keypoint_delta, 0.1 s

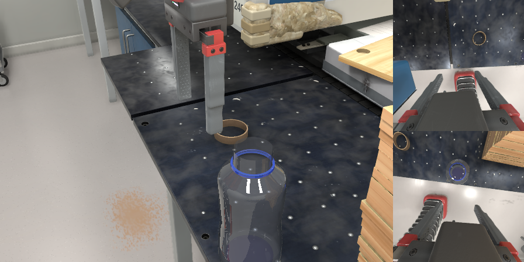R -9 261 457, 0 100 0, 40 0 -91, 80. L -89 260 960, 0 100 0, 40 0 -91, 80. Camera 1484, -2 55 84, 100 4 0

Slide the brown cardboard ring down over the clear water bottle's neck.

R502502510516501464484501537 L500500501501500499501500499
